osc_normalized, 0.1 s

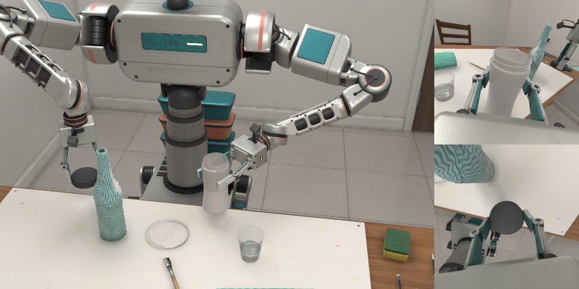R 510 -194 135, 0 0 -100, 46 -89 0, 79. L 495 185 156, 78 -60 -15, -61 -79 0, 70. Camera 1717 409 1030, -84 -14 -52, -17 99 -1

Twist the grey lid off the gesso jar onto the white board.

[0.000, -0.014, -0.136, 0.000, 0.000, 0.000, 0.04, 0.033, 0.150, 0.007, -0.002, -0.004, 0.047, 0.16]
